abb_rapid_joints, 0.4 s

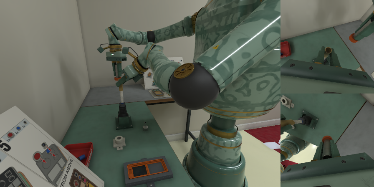R joints 78 37 -75 90 116 -117 -142, 505 -203 231, 0 0 -100, 78 -62 0, 22. L joints 55 14 -76 108 37 -89 -95, 478 -70 214, 69 -36 -63, -46 -89 0, 17. Torso joints 408. Base. Camera 400 539 374, -2 -94 -33, -100 3 -2
T_ROB_R: MoveAbsJ [77.8,37.1,-74.9,90.0,116.5,-117.1,-141.5], vmax, fine, tool0;
T_ROB_R: g_MoveTo 21.5;
T_ROB_L: MoveAbsJ [54.6,13.5,-76.4,108.0,37.0,-89.0,-95.0], vmax, fine, tool0;
T_ROB_L: g_MoveTo 17.2;
Set_torso [407.8];
Set_base [0.0,0.0,0.0];

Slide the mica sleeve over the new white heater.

T_ROB_R: MoveAbsJ [77.8,37.1,-74.9,89.9,116.5,-117.1,-141.6], vmax, fine, tool0;
T_ROB_R: g_MoveTo 15.4;
T_ROB_L: MoveAbsJ [54.4,13.5,-76.8,107.1,36.7,-88.3,-95.2], vmax, fine, tool0;
T_ROB_L: g_MoveTo 12.8;
Set_base [-0.1,0.0,0.0];
